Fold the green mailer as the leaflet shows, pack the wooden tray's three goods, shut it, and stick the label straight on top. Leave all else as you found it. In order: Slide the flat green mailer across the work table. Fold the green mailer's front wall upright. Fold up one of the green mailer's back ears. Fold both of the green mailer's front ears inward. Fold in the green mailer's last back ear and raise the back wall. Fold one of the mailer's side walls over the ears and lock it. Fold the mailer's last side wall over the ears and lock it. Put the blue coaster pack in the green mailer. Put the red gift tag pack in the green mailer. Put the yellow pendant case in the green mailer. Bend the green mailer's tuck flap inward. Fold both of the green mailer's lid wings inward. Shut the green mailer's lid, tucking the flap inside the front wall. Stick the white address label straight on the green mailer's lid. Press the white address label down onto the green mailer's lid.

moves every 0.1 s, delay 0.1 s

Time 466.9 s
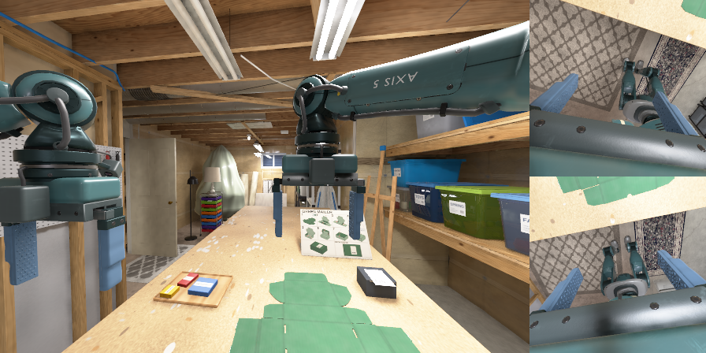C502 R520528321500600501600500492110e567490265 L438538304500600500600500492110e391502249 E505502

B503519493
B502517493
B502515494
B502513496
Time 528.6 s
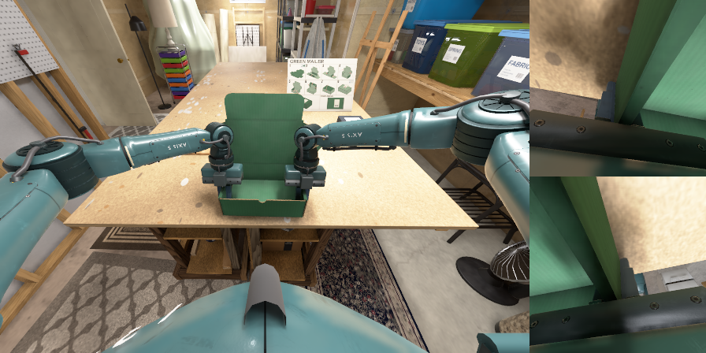C543 R527611336499596473600501499010e582531307 L469612337499596471600500498009e414549304 E500543

R505488512500499500500 L505488509500499500500
R503493507 L503492505
hold
hold
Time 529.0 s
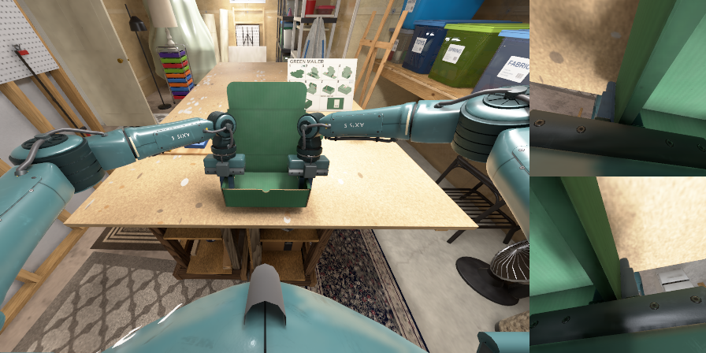C543 R529607340499596473600501500009e582530306 L471608340500596471600500500009e416548305 E500543

hold
R500500500
hold
L500501500
L500502500
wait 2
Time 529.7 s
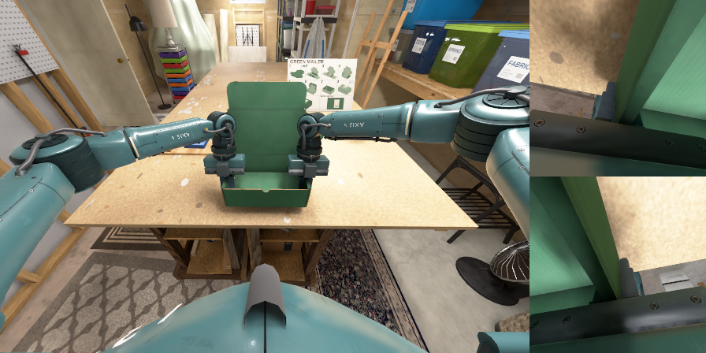C543 R529607340499596473600501500009e582530306 L471608340500596471600500500009e416548305 E500543

hold
B500501499
B501504494
B502509488
B503514481
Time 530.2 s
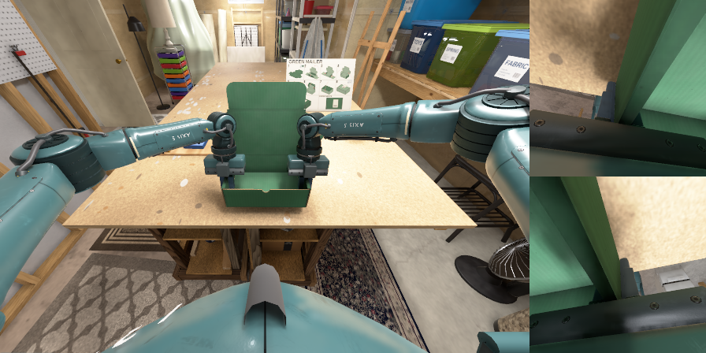C543 R529607340499596473600501500009e581530307 L471608340500596471600500500009e416548305 E500543

B504519476
B506523471
B507526466
B507529461
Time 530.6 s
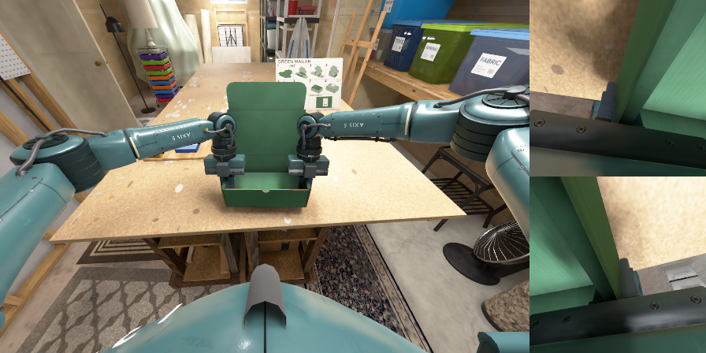C543 R529607340499596473600501500009e582530307 L471609340500596471600500500009e416548305 E500543

B508532458
L500500499 B509534455
R499500501 B509535454
B509535453
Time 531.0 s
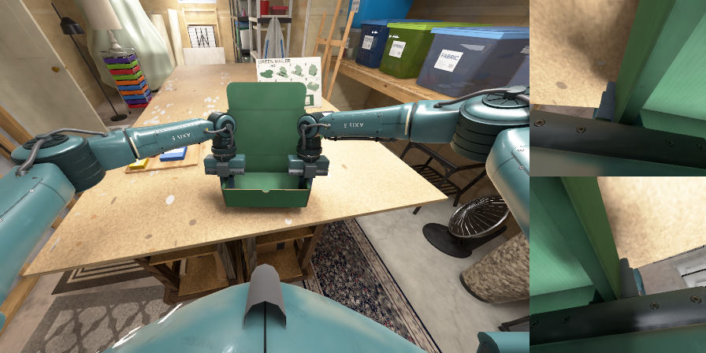C543 R529607340499596473600501501009e582530306 L471609340500596471600500500009e416548305 E500543

B510536452
B510536452
B509534455
B508532457
